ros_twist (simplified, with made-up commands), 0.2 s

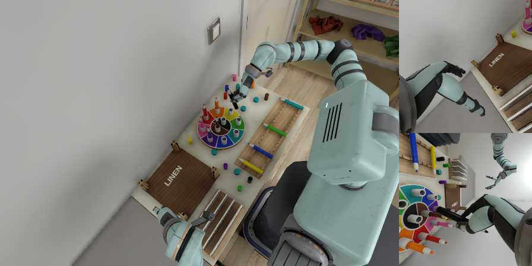R 506 -174 959, 54 31 -78, -40 91 8, 5, tips 13 27 104, 13 51 105, 5 38 53. L 397 328 1006, 0 0 -100, -100 0 0, 81, tips 13 10 103, 18 -89 104, 3 -90 105. Base. Camera 223 294 1684, 37 -32 -87, -80 -59 -12

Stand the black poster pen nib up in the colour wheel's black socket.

right_twist: {linear: {x: 0.103, y: 0.068, z: -0.129}, angular: {x: 0.22, y: -0.68, z: 0.17}}
right_gripper: {position: 0.000}
right_thumb: {thumb_x: 0.000, thumb_y: 0.000, thumb_z: 0.000}
right_index: {index_x: 0.000, index_y: 0.000, index_z: 0.000}
right_middle: {middle_x: 0.000, middle_y: 0.000, middle_z: 0.000}
left_twist: {linear: {x: 0.000, y: 0.000, z: 0.000}, angular: {x: 0.00, y: 0.00, z: 0.00}}
left_gripper: {position: 0.081}
left_thumb: {thumb_x: 0.000, thumb_y: 0.000, thumb_z: 0.000}
left_index: {index_x: 0.000, index_y: 0.000, index_z: 0.000}
left_middle: {middle_x: 0.000, middle_y: 0.000, middle_z: 0.000}
cmd_vel: {linear: {x: 0.000, y: 0.000}, angular: {z: 0.00}}
